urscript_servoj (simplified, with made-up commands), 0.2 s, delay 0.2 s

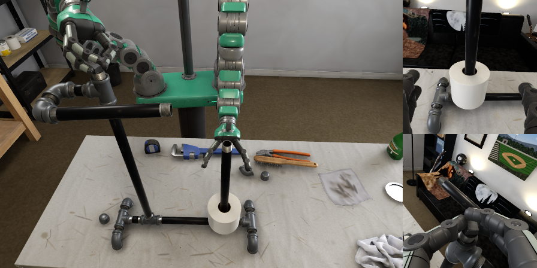R joints 69 19 -28 -13 48 26 72, 778 -155 672, 85 40 -35, 52 -76 39, 2, tips 0 -11 144, 12 1 142, -12 15 147. L joints -8 7 0 37 0 -18 89, 696 125 223, 92 -13 -38, -14 -99 0, 126, tips 0 75 146, 12 -74 147, -12 -74 147. Camera 1261 41 925, -72 1 -70, 4 100 -4
right: servoj([1.2071, 0.3293, -0.4941, -0.2259, 0.8327, 0.4570, 1.2552])
right: rq_move(250)
right: set_thumb([0.000, -0.011, 0.144])
right: set_index([0.012, 0.001, 0.142])
right: set_middle([-0.012, 0.015, 0.147])
left: servoj([-0.1320, 0.1169, 0.0072, 0.6404, -0.0087, -0.3182, 1.5567])
left: rq_move(0)
left: set_thumb([0.000, 0.075, 0.146])
left: set_index([0.012, -0.074, 0.147])
left: set_middle([-0.012, -0.074, 0.147])

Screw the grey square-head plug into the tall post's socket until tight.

right: servoj([1.4085, 0.2235, -0.5575, -0.2276, 0.6709, 0.4462, 1.6856])
right: rq_move(255)
right: set_thumb([0.000, 0.004, 0.137])
right: set_index([0.012, -0.003, 0.140])
right: set_middle([-0.012, -0.006, 0.138])
left: set_middle([-0.012, -0.073, 0.147])
